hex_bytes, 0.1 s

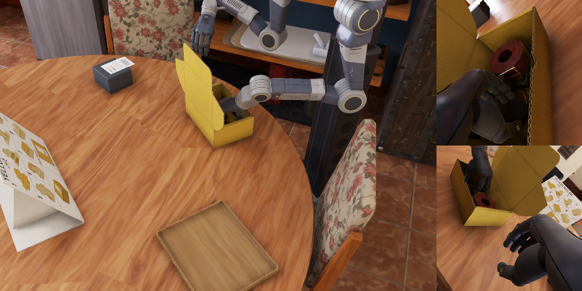R -31 901 1524, -6 97 -25, -23 -25 -94, 26, tips 15 26 124, 21 67 125, 4 67 125, -13 68 122, -27 70 110. L 60 1005 1206, -1 100 1, 85 2 -53, 37, tips 15 -21 124, 21 -73 126, 4 -73 125, -13 -74 122, -27 -76 110. Base. Camera 1038, 1 68 73, 100 -2 0

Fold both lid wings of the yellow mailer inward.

800800800800800800B948008008008008008008008008008008008008008008007FB8077098008008009CA800800800800800800800800800800800800800800800800800800
